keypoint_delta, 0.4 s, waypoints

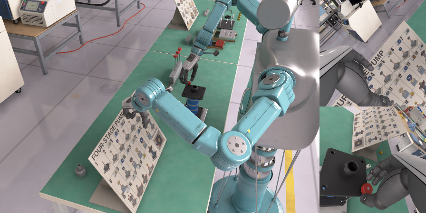R 149 785 1217, 1 100 0, -76 0 -65, 30, tips 15 24 124, 24 69 125, 6 69 125. L -81 675 782, 9 99 11, 79 0 -61, 44, tips 15 -6 124, 15 -87 125, 6 -44 74. Base. Camera 1783, 0 62 79, 100 0 0

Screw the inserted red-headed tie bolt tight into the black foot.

R499499501483500519513500485t500500500i500500500m500501500 L500500500497500502504500496t500500500i500500500m500500500 B500500500
